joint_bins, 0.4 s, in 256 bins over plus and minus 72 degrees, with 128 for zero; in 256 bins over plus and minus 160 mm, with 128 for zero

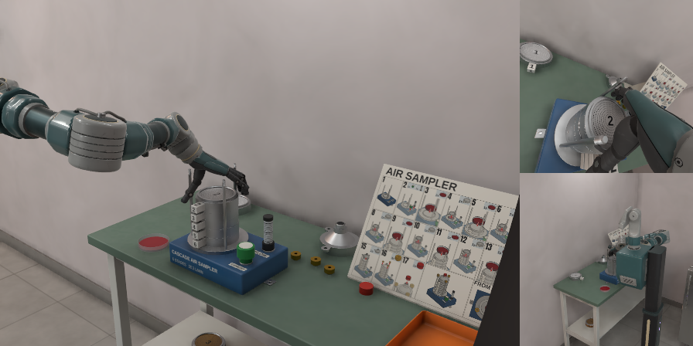R joints 103 99 -117 118 -134 60 -114, 422 -466 182, 0 -2 -100, 84 -55 1, 96, tips 15 -30 112, 21 124 113, 4 124 114, -13 124 110, -29 120 89. Torso joints 721. Base. Camera -683 -1332 772, 78 51 -35, 55 -84 -1

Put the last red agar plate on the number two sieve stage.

142 130 136 132 141 147 118 255 128 135 132 128 119 134 128 119 133 128 120 134 129 121 135 129 128 128 128
